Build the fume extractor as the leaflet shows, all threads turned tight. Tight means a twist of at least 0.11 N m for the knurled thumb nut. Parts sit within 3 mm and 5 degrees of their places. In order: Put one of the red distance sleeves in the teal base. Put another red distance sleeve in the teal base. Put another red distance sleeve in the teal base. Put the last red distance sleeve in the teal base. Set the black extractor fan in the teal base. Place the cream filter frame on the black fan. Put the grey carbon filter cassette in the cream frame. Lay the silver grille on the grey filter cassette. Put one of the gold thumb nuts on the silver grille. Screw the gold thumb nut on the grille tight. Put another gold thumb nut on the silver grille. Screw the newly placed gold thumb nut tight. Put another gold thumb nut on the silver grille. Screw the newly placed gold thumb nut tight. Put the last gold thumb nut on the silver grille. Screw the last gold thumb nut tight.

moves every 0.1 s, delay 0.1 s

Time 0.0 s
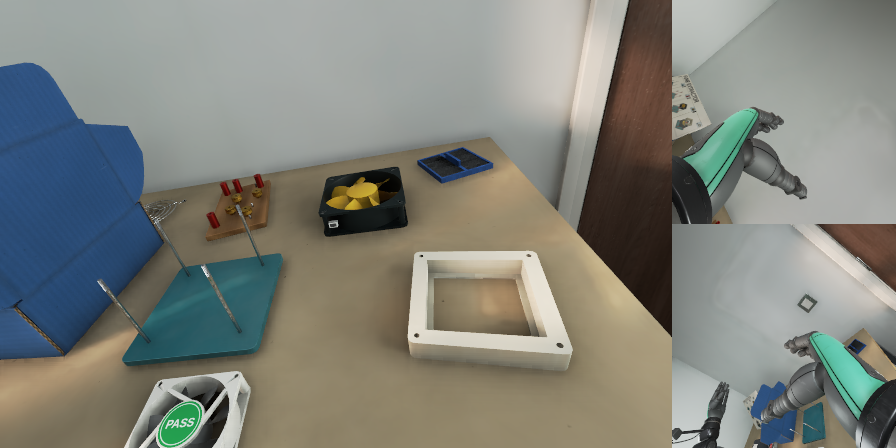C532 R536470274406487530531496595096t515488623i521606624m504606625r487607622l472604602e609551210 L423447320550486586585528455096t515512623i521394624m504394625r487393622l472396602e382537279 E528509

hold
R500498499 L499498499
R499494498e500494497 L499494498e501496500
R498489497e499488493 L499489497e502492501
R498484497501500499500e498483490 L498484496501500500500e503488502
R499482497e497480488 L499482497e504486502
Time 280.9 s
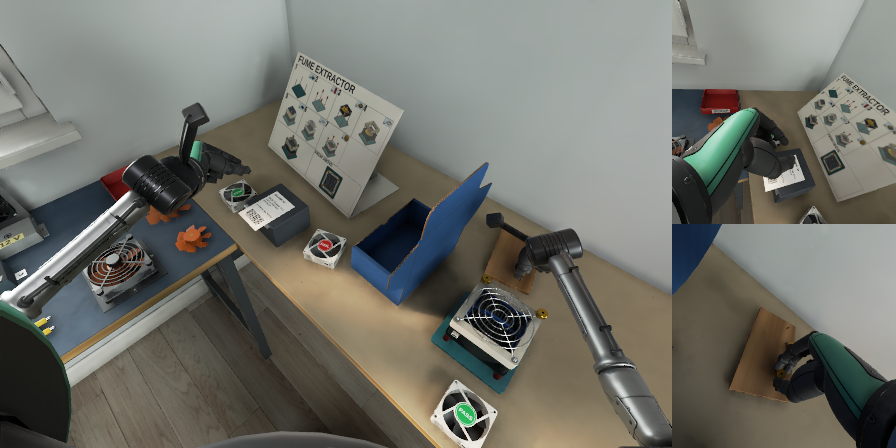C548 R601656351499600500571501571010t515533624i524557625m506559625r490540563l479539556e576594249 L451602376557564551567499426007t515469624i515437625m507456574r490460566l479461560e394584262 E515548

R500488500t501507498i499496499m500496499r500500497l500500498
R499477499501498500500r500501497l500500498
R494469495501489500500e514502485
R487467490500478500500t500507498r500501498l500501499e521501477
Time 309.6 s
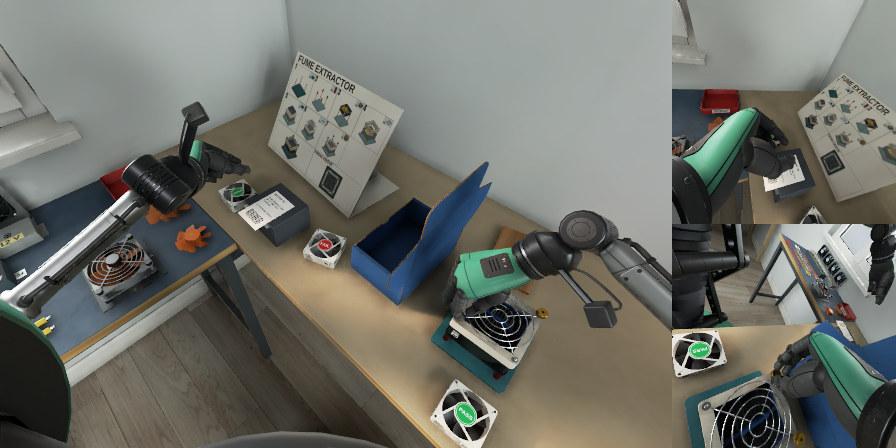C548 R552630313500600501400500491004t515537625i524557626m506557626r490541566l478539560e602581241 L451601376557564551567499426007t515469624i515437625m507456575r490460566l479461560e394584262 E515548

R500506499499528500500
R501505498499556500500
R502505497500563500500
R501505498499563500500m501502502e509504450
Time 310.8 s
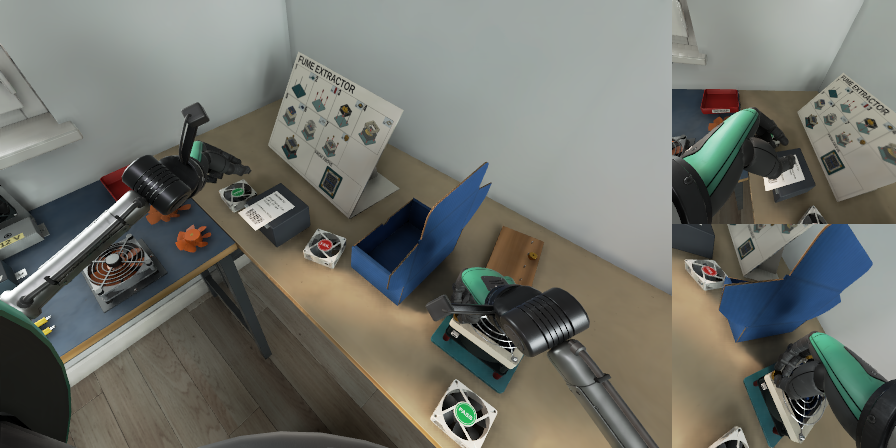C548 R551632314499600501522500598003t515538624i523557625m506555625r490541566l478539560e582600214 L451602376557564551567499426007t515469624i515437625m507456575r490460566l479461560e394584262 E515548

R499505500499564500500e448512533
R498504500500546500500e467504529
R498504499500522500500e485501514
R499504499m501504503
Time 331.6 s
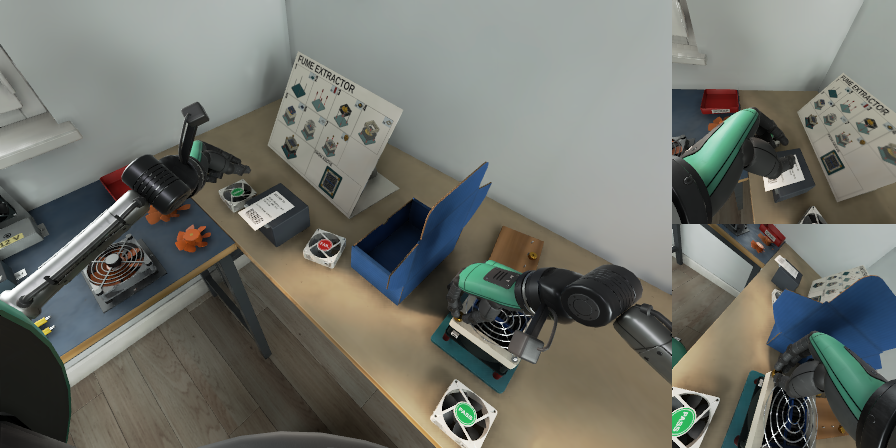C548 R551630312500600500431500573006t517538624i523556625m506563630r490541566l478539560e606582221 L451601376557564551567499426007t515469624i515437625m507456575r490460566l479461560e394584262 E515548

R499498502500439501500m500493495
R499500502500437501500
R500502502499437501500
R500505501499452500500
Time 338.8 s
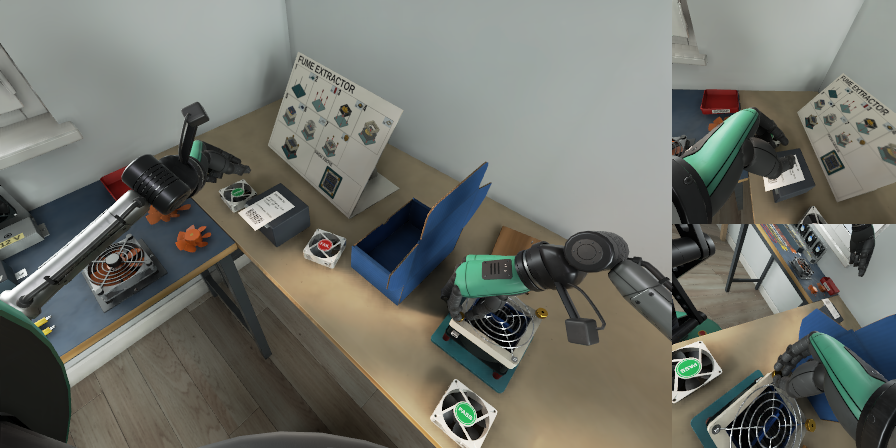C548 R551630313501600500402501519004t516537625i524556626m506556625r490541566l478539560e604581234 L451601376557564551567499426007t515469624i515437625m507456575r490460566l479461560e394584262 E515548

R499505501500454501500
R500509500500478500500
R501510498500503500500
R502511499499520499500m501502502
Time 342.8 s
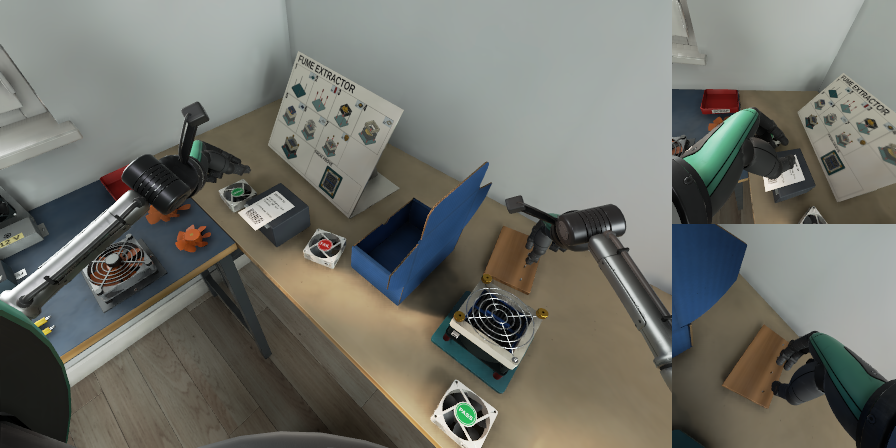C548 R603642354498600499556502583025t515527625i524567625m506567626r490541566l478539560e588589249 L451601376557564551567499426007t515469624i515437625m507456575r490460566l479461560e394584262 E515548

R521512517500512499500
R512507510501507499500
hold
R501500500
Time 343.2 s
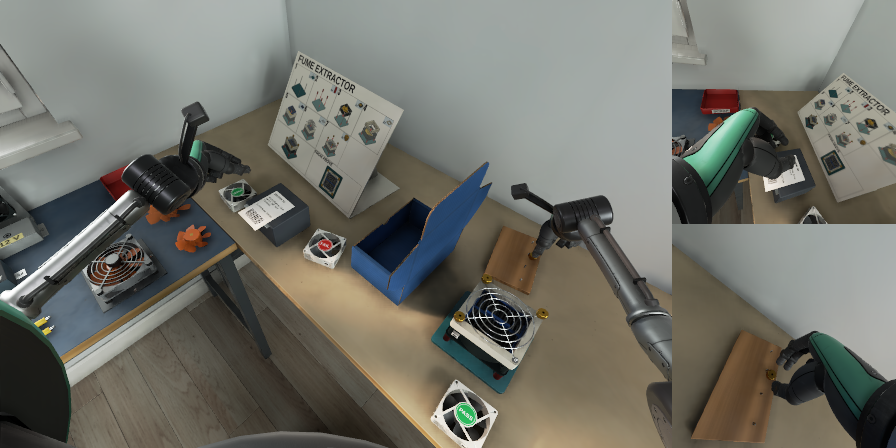C548 R612648361498600499571502571025t515527625i524567625m506567626r490541566l478539560e583583261 L451602376557564551567499426007t515469624i515437625m507456575r490460566l479461560e394584262 E515548

hold
hold
hold
R500508501
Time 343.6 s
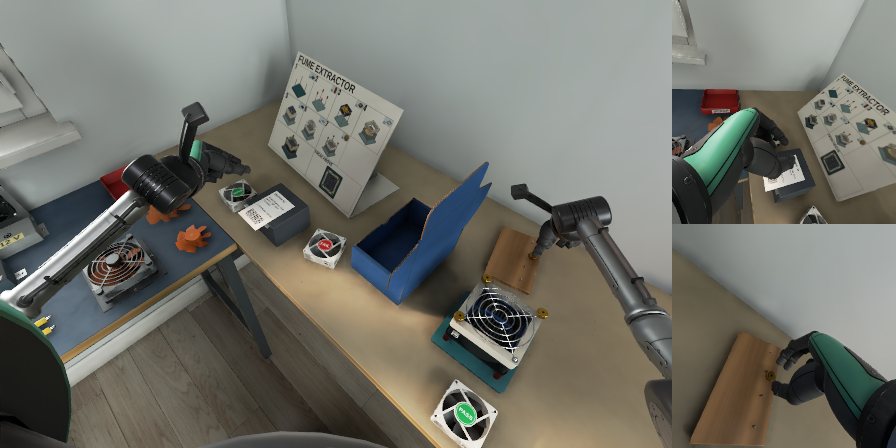C548 R612648361498600500571501570025t515527625i524567625m506567626r490541566l478539560e583583261 L451601376557564551567499426007t515469624i515437625m507456575r490460566l479461560e394584262 E515548

R500515501
R499518501500500499500
R499516501
R499511500
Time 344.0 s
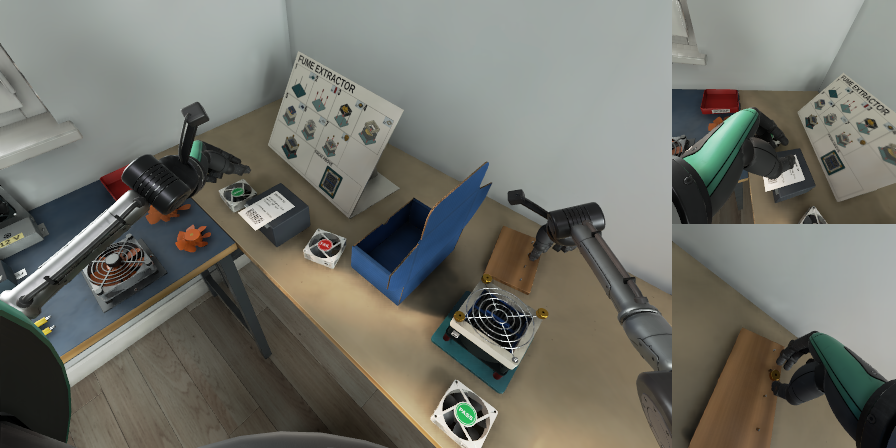C548 R612653362499600500571501570025t515527625i524567625m506567626r490541566l478539560e581582263 L451601376557564551567499426007t515469624i515437625m507456575r490460566l479461560e394584262 E515548

hold
R500500500
hold
hold
hold
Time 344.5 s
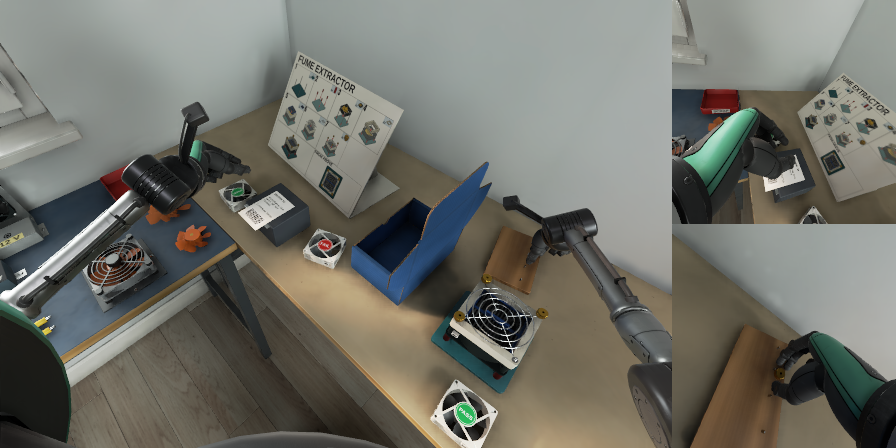C548 R612656362499600500571501570025t515527625i524567625m506567626r490541566l478539560e580582264 L451602376557564551567499426007t515469624i515437625m507456575r490460566l479461560e394584262 E515548

hold
Rt500504500i500497500m500497500
R500500501t500506500i500495500m500495500
Rt500506500i500495500m500494500
Rt500506500i500495500m500494500
Rt500506500i500495500m500494500
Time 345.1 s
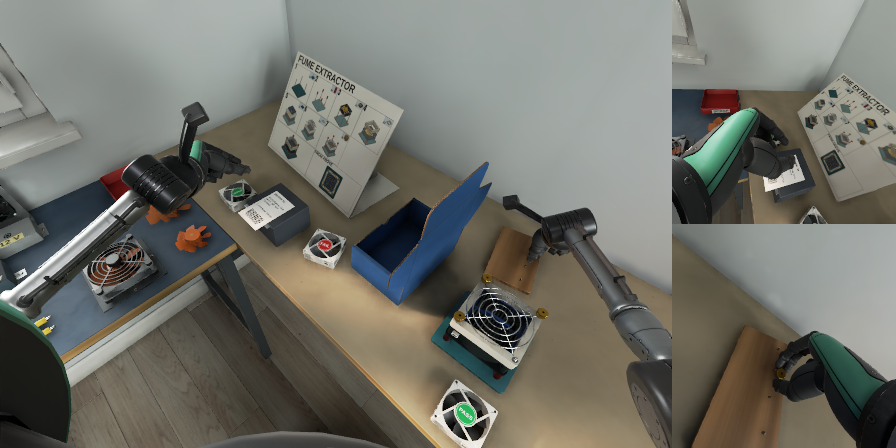C548 R612656362499600500571501570014t515532625i524562626m506561626r490541566l478539560e579581265 L451601376557564551567499426007t515469624i515437625m507456575r490460566l479461560e394584262 E515548

Rt500500499i500494500m500500499
Ri500496500
Rt500509498i499498499m500496498
Rt501514497i499497498m500493498r500500497l501501498
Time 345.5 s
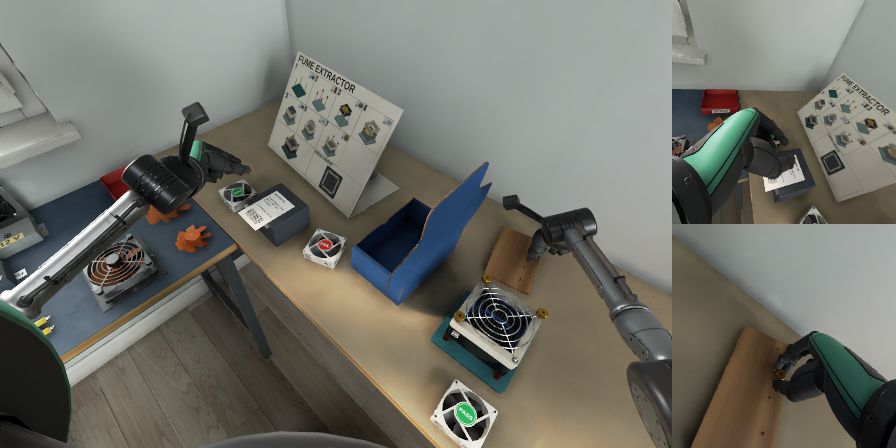C548 R612656362499600500571501570013t515532625i524558626m506561625r490541566l478539560e579581265 L451601376557564551567499426007t515469624i515437625m507456575r490460566l479461560e394584262 E515548

Rt501510498i499499499m500495499
Rt501509498i499497499r500500497l501500497
Rt501510497i499496499m500494498r500500497l500500498
R500498500t501511497m500493498r500500497l500500498
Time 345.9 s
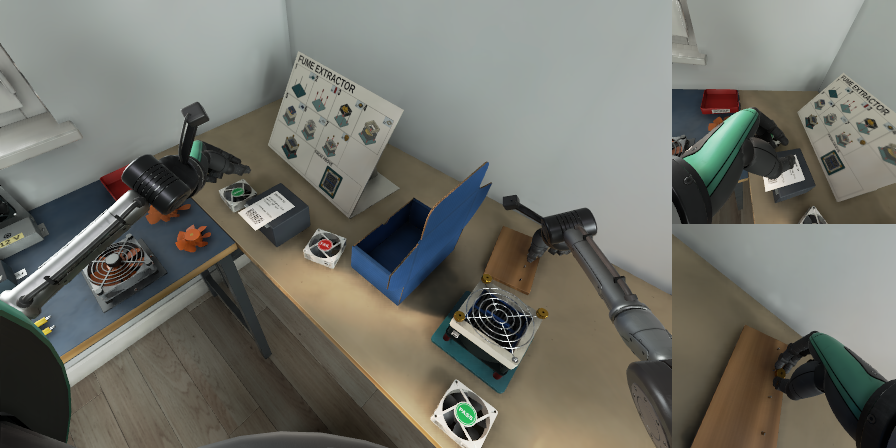C548 R612656362499600500571501570011t515534625i523559626m506560626r490541563l479539557e579581265 L451601376557564551567499426007t515469624i515437625m507456575r490460566l479461560e394584262 E515548

R500490500r500500497l500500498
R500480500m499493497r500500497l501501498
R500471500501501500500
R501468499r500501498l500501498
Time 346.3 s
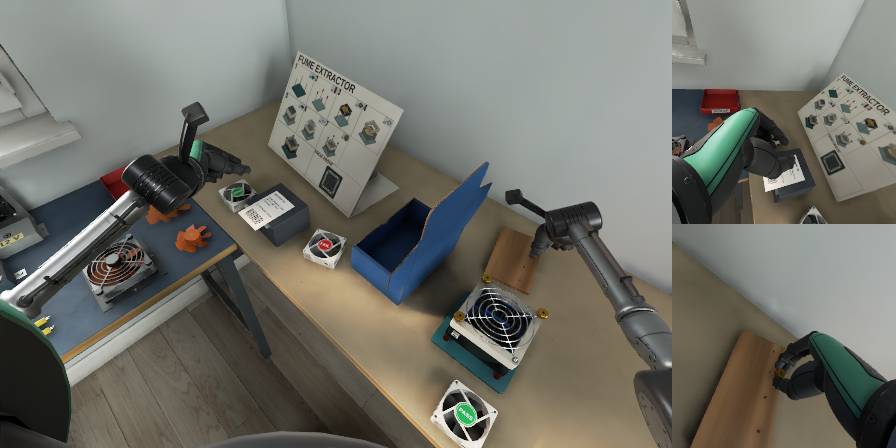C548 R612650362499600500571500570010t516534625i524559626m506560626r490540559l479540554e581582263 L451602376557564551567499426007t515469624i515437625m507456575r490460566l479461560e394584262 E515548

R500472500
R501478500i499495498r499501498l500501498
R500488500t500510497r499501499
R500495500
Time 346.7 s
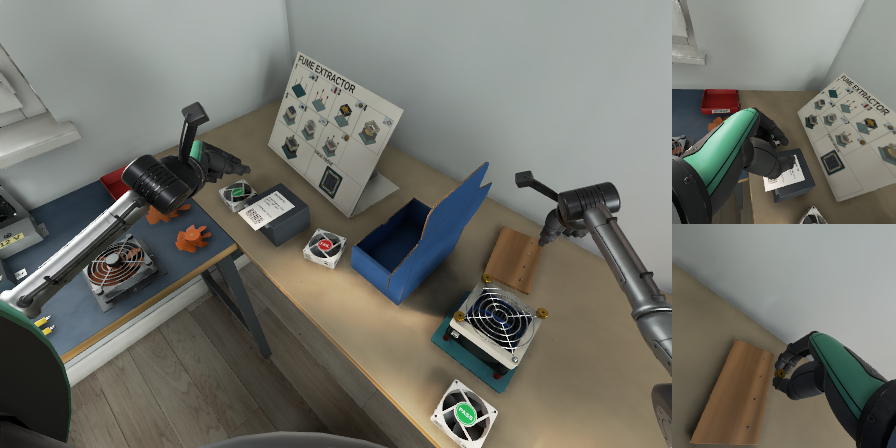C548 R612640362499600501572500570010t516534625i523559626m506559626r490542557l479541552e584583260 L451601376557564551567499426007t515469624i515437625m507456575r490460566l479461560e394584262 E515548

Rr500501499
hold
R500499500 L500499500
R500494500e498494501 L500494500e515510494
R500485500e494488501 L500486500e531515488
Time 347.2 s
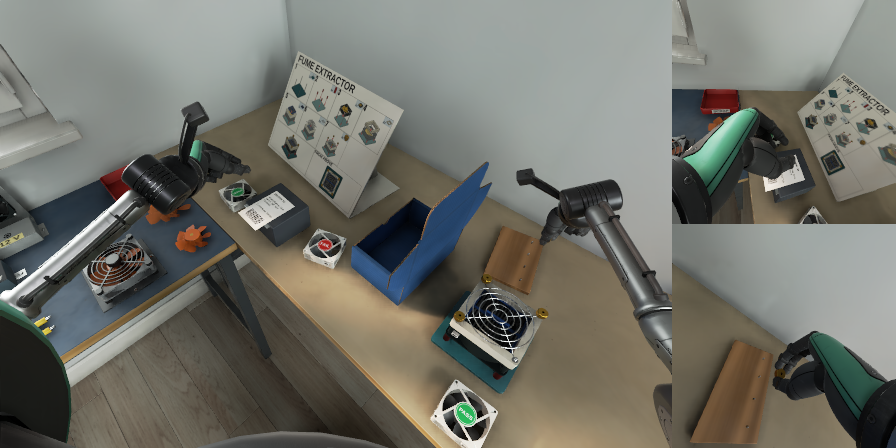C548 R612639362499600500572500570010t516534625i523559625m506559626r490542556l479542551e584583260 L451601376557564551567499426007t515469624i515437625m507456575r490460566l479461560e394584262 E515548

R500477500e490481502 L500478499e540512487
R499475499e489479502 L500475499e541505489
R500475499t499511497i500496499e490479502 L500475499e540500492
R499478500e490480502 L500478500e538497493
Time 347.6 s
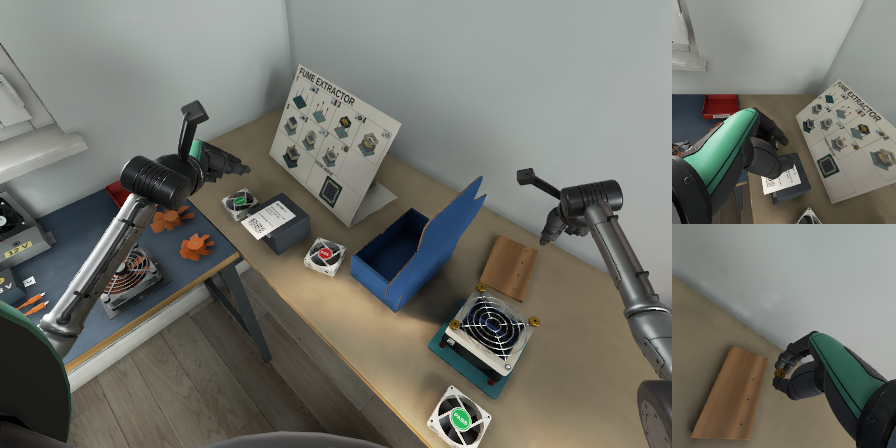C548 R612638363499600501572500570010t516534625i523559625m506559626r490542556l479542551e581585261 L451600377557564551567499426007t515469624i515437625m507456575r490460566l479461560e408597259 E515548

R500485500e490480503 L500485500e537495493
Re492488502 L500494500e533499494
Le521502497
hold
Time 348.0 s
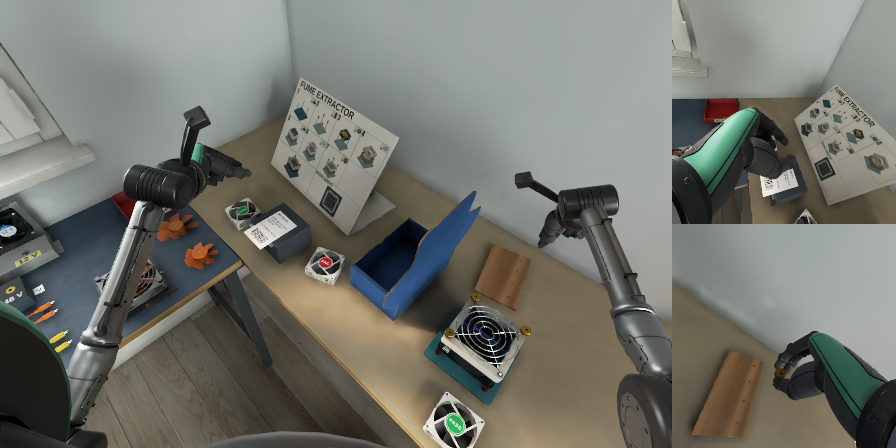C548 R613640364499600501572500570010t515534625i524559626m506559626r490542556l479542551e578585263 L451602377557564551567500426007t515469624i515437625m507456575r490460566l479461560e423603256 E515548

hold
hold
R500498500 B500500499
Rt500511497m500493497 B500500490
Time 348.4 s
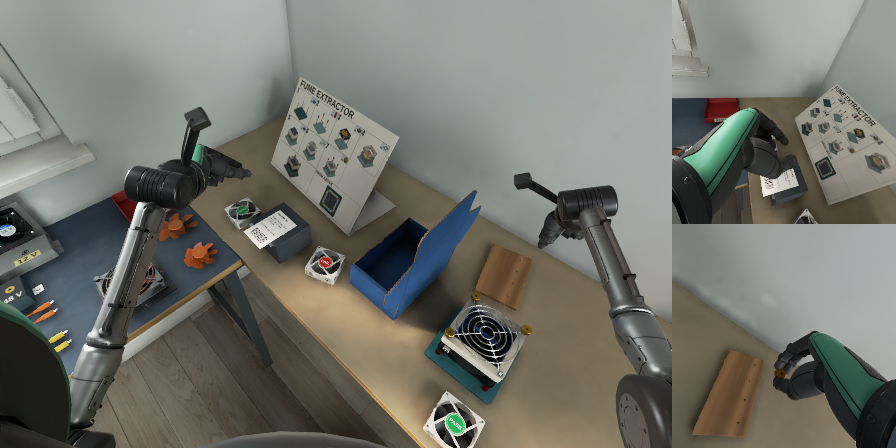C548 R613640363499600501572500570010t515534625i524559626m506559626r490542556l479542551e577585263 L451602377557564551567500426007t515469624i515437625m507456575r490460566l479461560e425603256 E515548

B499501474
Rt500512496l500500499 B499501456
Rm500492496 B499501442
Ri499495498 B499501434
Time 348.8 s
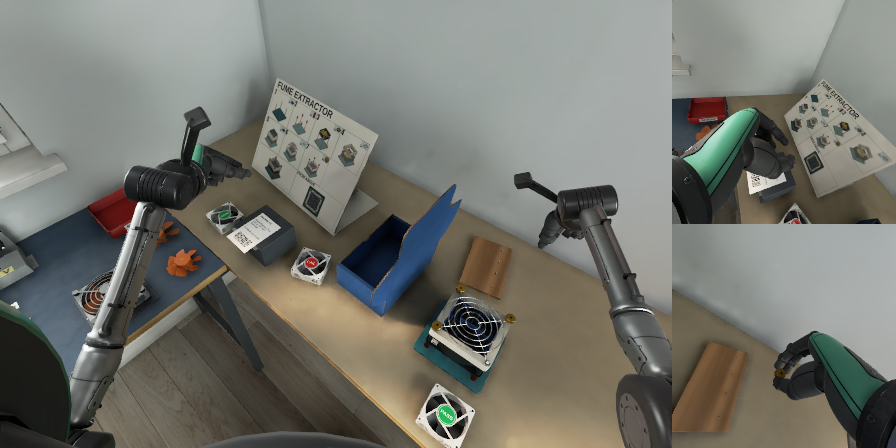C548 R613640363499600500572500570010t515534625i524559626m506559626r490542556l478542551e577585264 L452602377557564551567500426007t515469624i515437625m507456575r490460566l479461560e425603254 E515548

B498501432
Rr500501500 B499501437
Rt500513496 B499501448
B499501465
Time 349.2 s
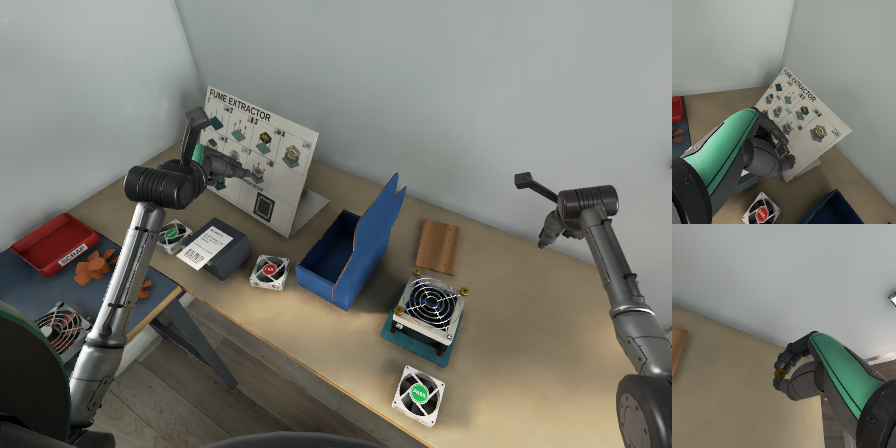C548 R613640364499600501572500570010t515534625i524558625m506559625r490543556l478542550e577585264 L451602377557564551567500426007t515469624i515437625m507456575r490460566l479461560e425603255 E515548

Rt501514496 B499500483
hold
hold
hold
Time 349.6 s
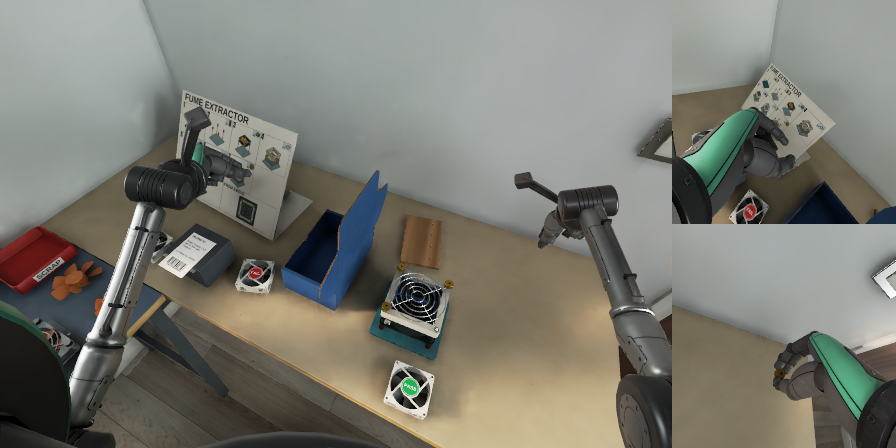C548 R613640363499600501572500570010t515534625i524558625m506559625r490543556l478542550e578585263 L451602377557564551567500426007t515469624i515437625m507456575r490460566l479461560e425603256 E515548

hold
R494500496500493500500
R487500491500484500500
R479501484500474500500
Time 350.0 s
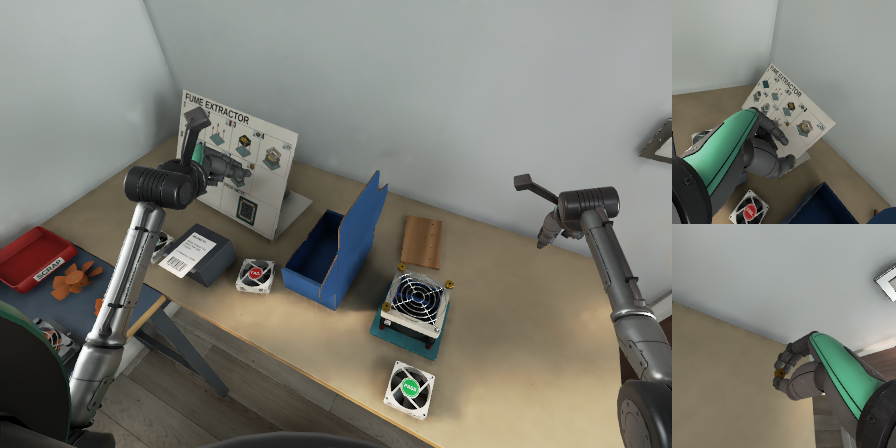C548 R611640362499600500567500574010t515534625i524558625m506559625r490543556l478542550e578586261 L451602377557564551567500426007t515469624i515437625m507456575r490460566l479461560e425603256 E515548

R473501480500466500500
R469502477500460500500
R466502476500456500500
R465502476500455501500
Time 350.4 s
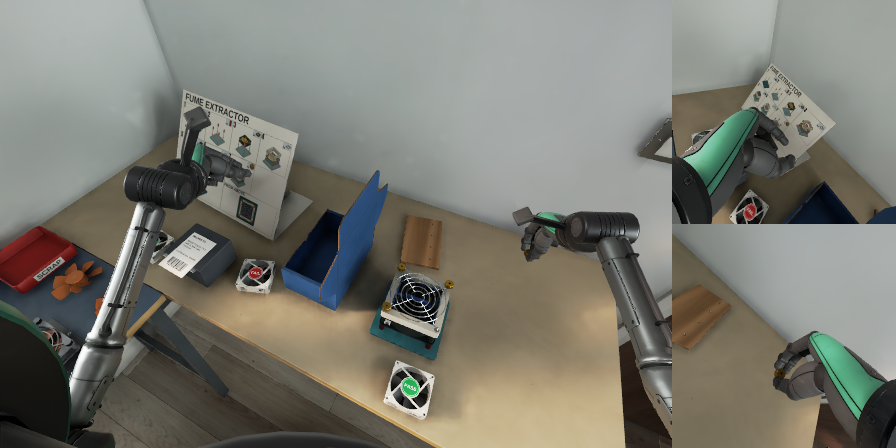C548 R600641354500600500524500597010t515534625i524558625m506559625r490543556l478542550e582593249 L451602377557564551567500426007t515469624i515437625m507456575r490460566l479461560e425603256 E515548

R464502476500454501500
R464502475500454501500
R464501475500455501500
R465502475499455501500
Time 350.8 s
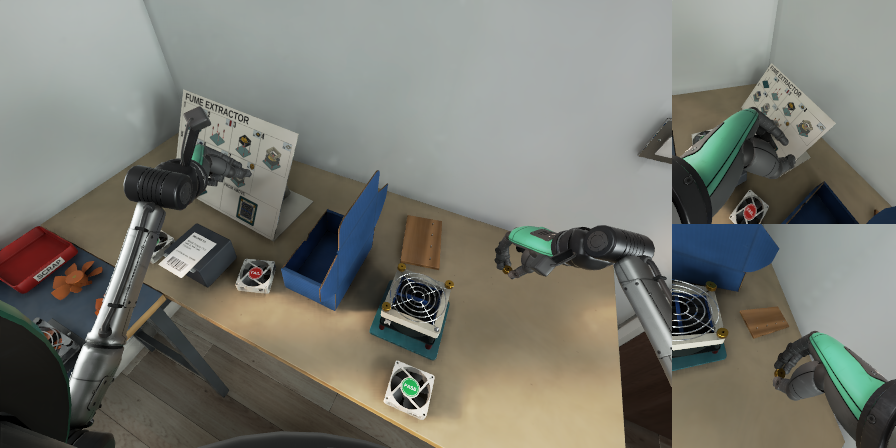C548 R585641344500600501461499592010t515534625i524558625m506559625r490543556l478542550e589592240 L451602377557564551567500426007t515469624i515437625m507456575r490460566l479461560e425603256 E515548

R464502475499454501500
R465502475499454501500
R464501476500455501500
R464501476499455501500
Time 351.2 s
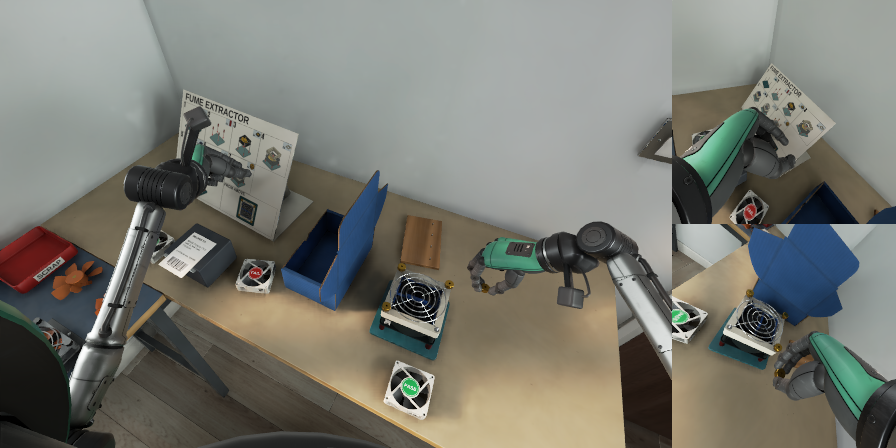C548 R570642334500600501414500550010t515534625i524558625m506559625r490543556l478542550e591590241 L451602377557564551567500426007t515469624i515437625m507456575r490460566l479461560e425603256 E515548

R464501475499455500500
R465501475499455500500
R466502476499456500500i498495499m499491496
R470501480499462500500
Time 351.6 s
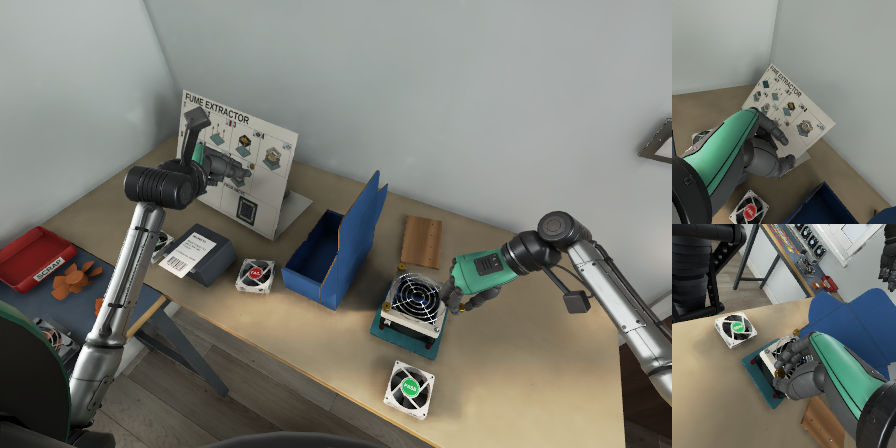C548 R556643324500600501401500489010t515534625i524558625m506559625r490543556l478542550e589589247 L451602377557564551567500426007t515469624i515437625m507456575r490460566l479461560e425603256 E515548

R476501484499470500500
R485506490499481500500
R493510495499490500500
R498508498
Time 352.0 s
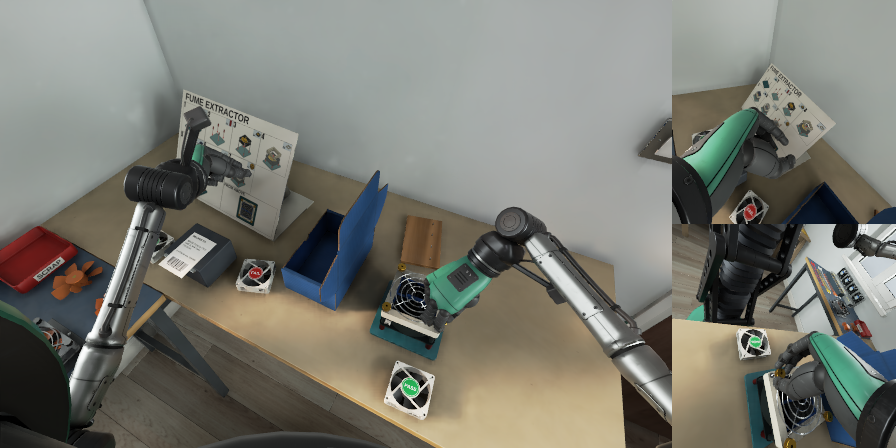C548 R547645318500600500411500454010t515534625i524559626m506559625r490543556l478542550e585588253 L451602377557564551567500426007t515469624i515437625m507456575r490460566l479461560e425603256 E515548

R500503499500499500500
hold
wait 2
R500501501
R501502501
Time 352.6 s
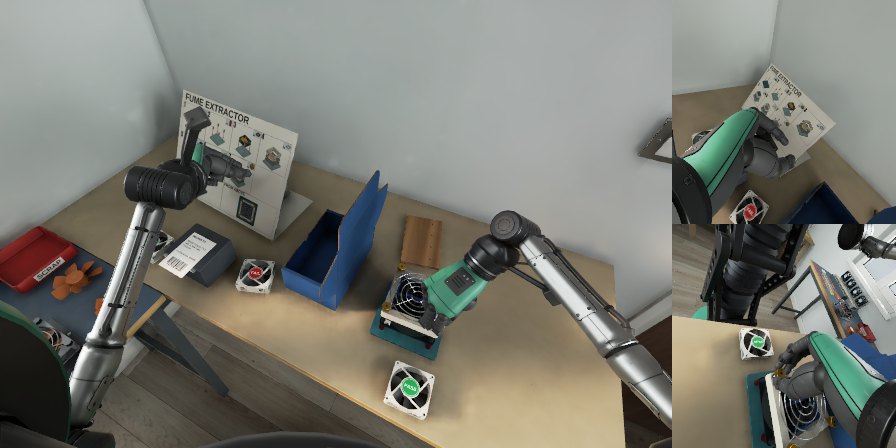C548 R547646318500600500412500452010t515534625i524559626m506559625r490543556l478542550e584589253 L451602377557564551567500426007t515469624i515437625m507456575r490460566l479461560e425603256 E515548

R501503501
hold
R499502500
R499502499
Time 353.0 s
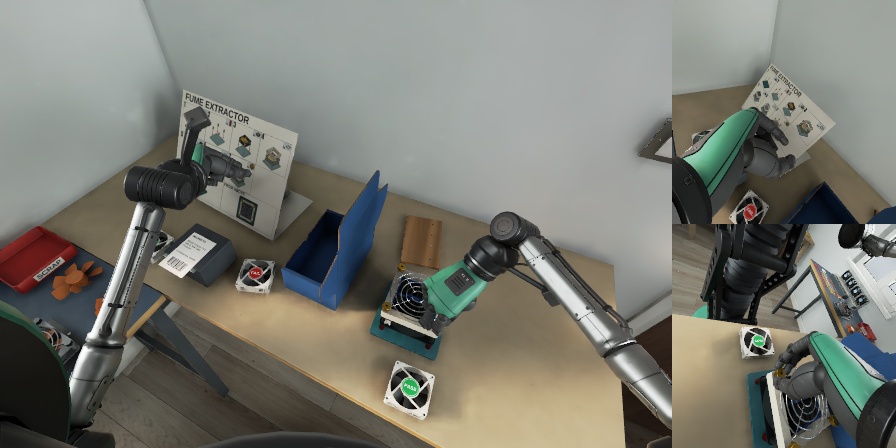C548 R547648318500600500412499452010t515534625i524559626m506559625r490543556l478542550e584588254 L451602377557564551567500426007t515469624i515437625m507456575r490460566l479461560e425603256 E515548

hold
R500503499500504500500
R501502500500525500500t500513496
R500501499500547500500
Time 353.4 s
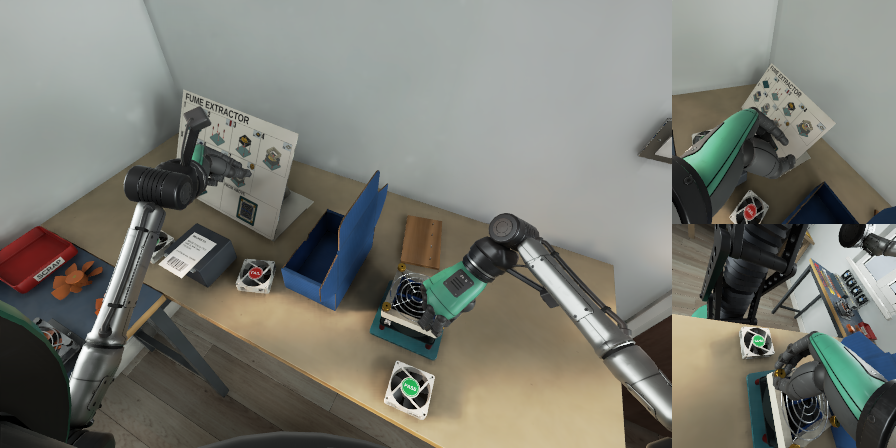C548 R547648318500600500411500454009t515534625i524559626m505558625r490543556l478542550e584589253 L451602377557564551567500426007t515469624i515437625m507456575r490460566l479461560e425603256 E515548

R501500498501560500500
R501500498501563500500
R500500499500564500500e495517442
R499500499500563500500
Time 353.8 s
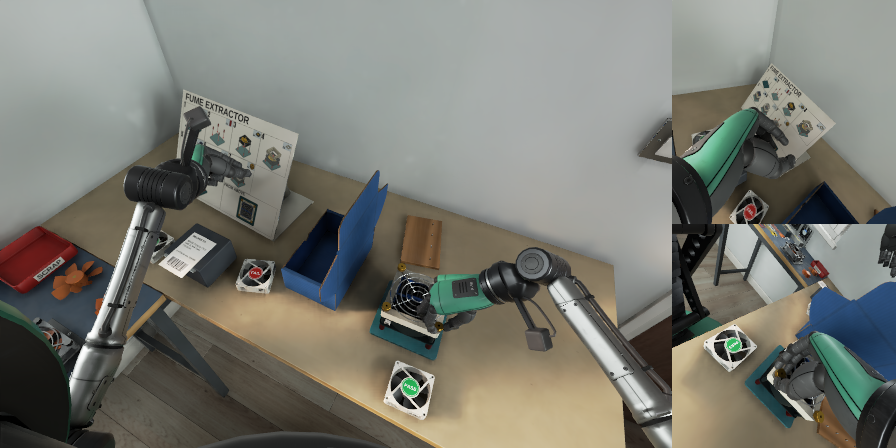C548 R547649318500600500404500526009t514534625i524558626m505559625r490543556l478542550e588595234 L451602377557564551567500426007t515469624i515437625m507456575r490460566l479461560e425603256 E515548

R499500499501563500500e467519452
R499500499501563500500
R499500499501564500500
R499500500500564499500
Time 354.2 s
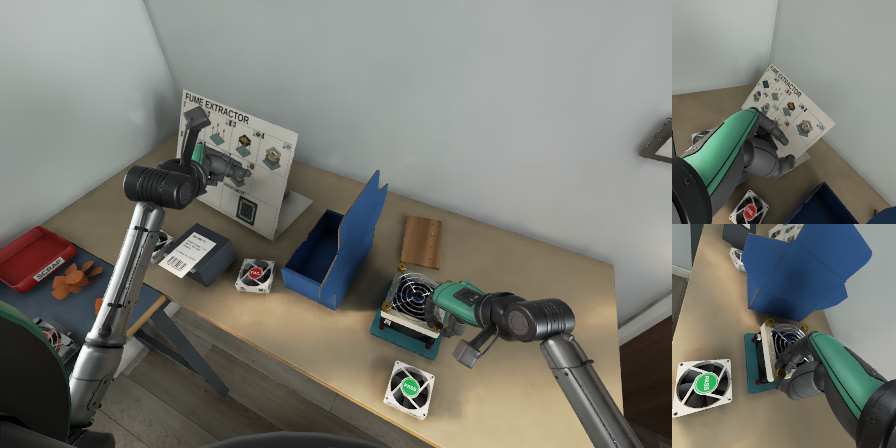C548 R546648318499600499459500591009t514534625i523558626m505559625r490543556l478542550e575603215 L451602377557564551567500426007t515469624i515437625m507456575r490460566l479461560e425603256 E515548

R499500500499563499500e431507496
R499500500499561499500e462503512
R499500500500561499500e489501528
R499500500500560499500e500501540
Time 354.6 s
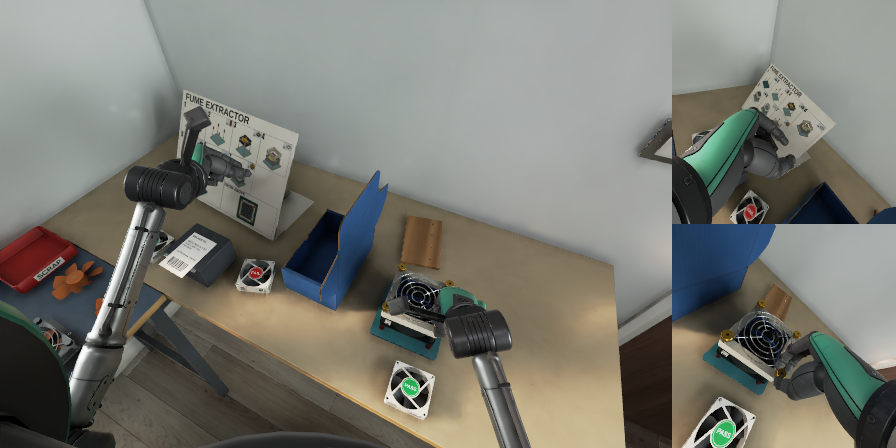C548 R547649318498600499545502589009t514535625i524559626m505559625r490543556l478542550e551606212 L452602377557564551567500426007t515469624i515437625m507456575r490460566l479461560e426603256 E515548

R500499500500542499500e501499533
hold
R499499500500504499500
hold
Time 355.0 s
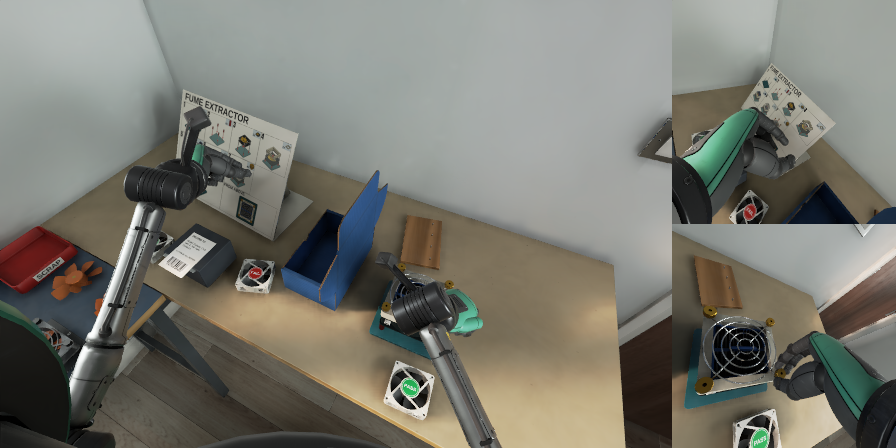C548 R546649318499600500587501550009t514534625i524558626m505559625r490543556l478542550e551606223 L451602377557564551567500426007t515469624i515437625m507456575r490460566l479461560e425603256 E515548

hold
Rt501510497i499495498m500493497
Rt500504499i500498499m500497499e504500501
R500500500t500499500i500501500m500501500
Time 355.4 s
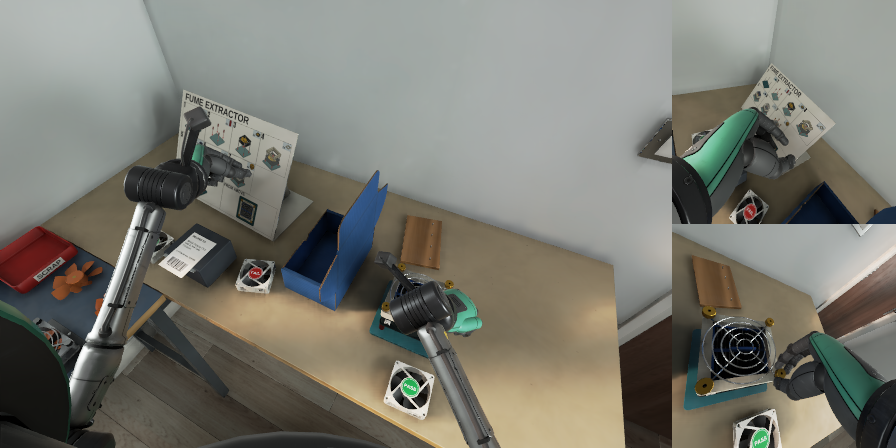C548 R546649318499600500587500550010t514534625i524558626m505559625r490543556l478542550e551606224 L451602377557564551567500426007t515469624i515437625m507456575r490460566l479461560e425603256 E515548

Rt500499500i500501500m500501500e506500502
Rt500498500i500502500m500502500
Rt500498500i500503500m500502500
Rt500496500i499505500m500504500
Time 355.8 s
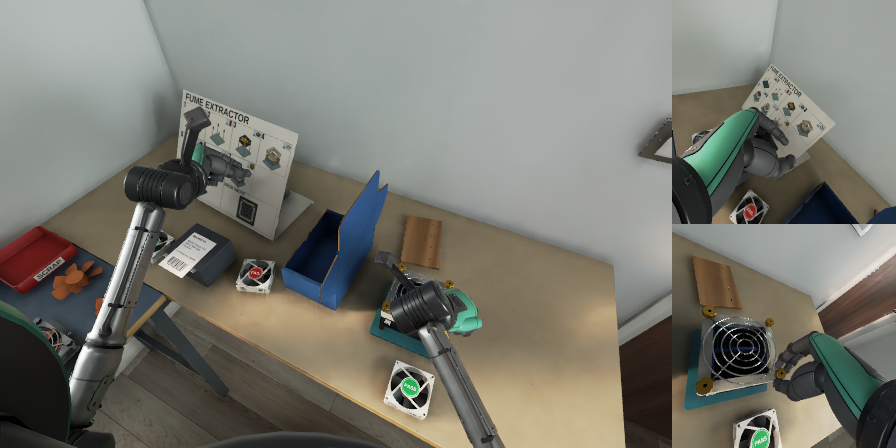C548 R546649318499600501587500550014t514532625i524560626m505561626r490543556l478542550e553606224 L451602377557564551567500426007t515469624i515437625m507456575r490460566l479461560e425603256 E515548

Ri500503500
Ri500502500m500501500r500498503l501498502
Rt501500500r500499503l500498505
Rm501499500r500498506l500499504
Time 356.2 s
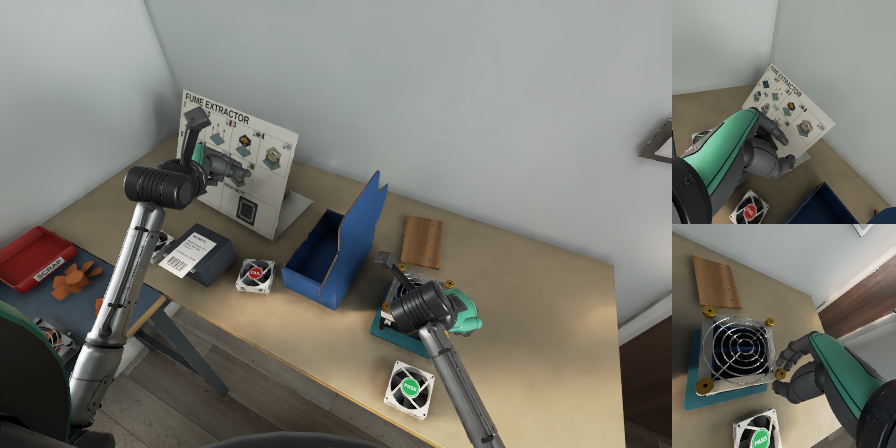C548 R546649318499600500587500550021t514528625i524564626m505565626r490543557l478541551e553606224 L451602377557564551567500426007t515469624i515437625m507456575r490460566l479461560e425603256 E515548

Ri500499500r500500504l500499506
R500499500r500500502e507499503
R500496500t500501500r500500502e511499504
R501492500r500500502l501500502e511499505
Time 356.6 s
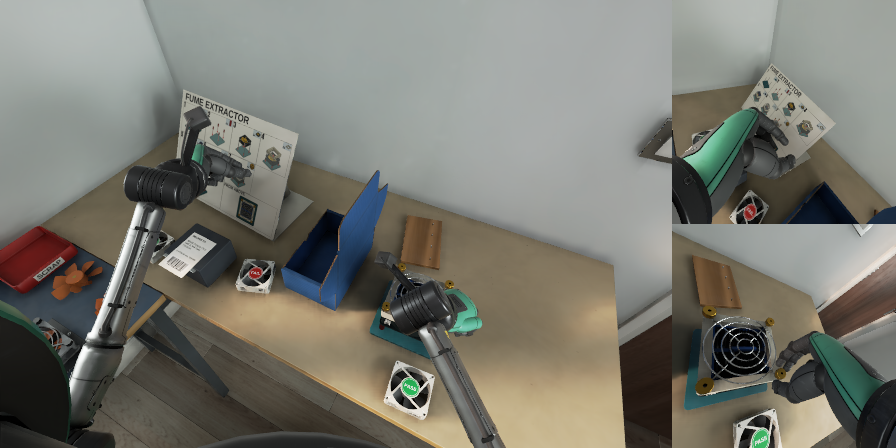C548 R546649318499600500587500550020t515529625i524564626m506564626r490541562l478539558e554606225 L451602377557564551567500426007t515469624i515437625m507456575r490460566l479461560e425603256 E515548

R500490500e509499504
R500490500r500500502e508499504
R500494500e505499503
Rr500499501
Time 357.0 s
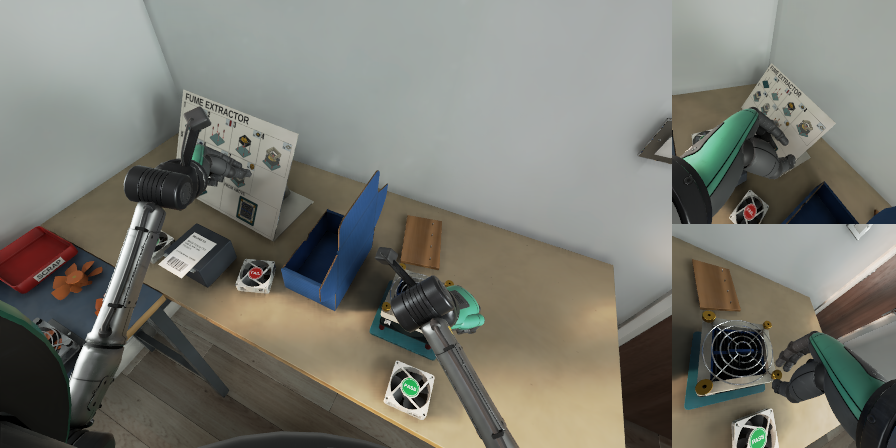C548 R546645318499600500587500550019t515530625i524564626m506564626r490541564l479539560e558606226 L451602377557564551567500426007t515469624i515437625m507456575r490460566l479461560e425603256 E515548

R500499500r500499501
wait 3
Rt500507500i500494500m500494500
R499499499499495500500
R500499499499475500500t500506499i500494499m500494499
